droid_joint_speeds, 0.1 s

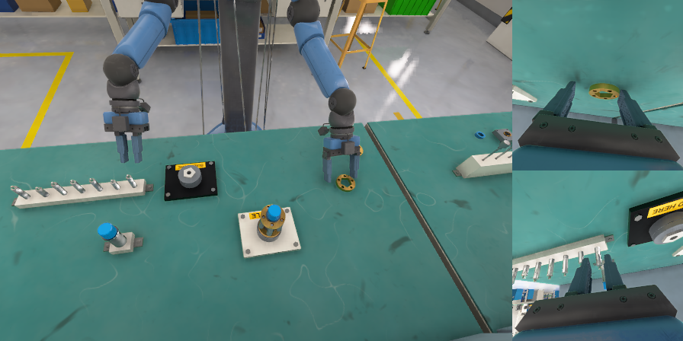R joints 2 -1 89 7 -50 -12, 564 -214 86, 63 7 -77, -12 99 0, 26. L joints 25 -3 79 8 -38 -13, 502 395 21, 60 19 -78, -29 96 1, 78. Torso joints 805. Camera 940 123 629, -57 1 -82, -8 99 7

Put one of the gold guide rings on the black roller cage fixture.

[0.01, -0.01, 0.02, 0.01, 0.00, -0.01, 0.73, 0.00, -0.02, 0.03, 0.00, 0.00, 0.01, 0.17, 0.000]
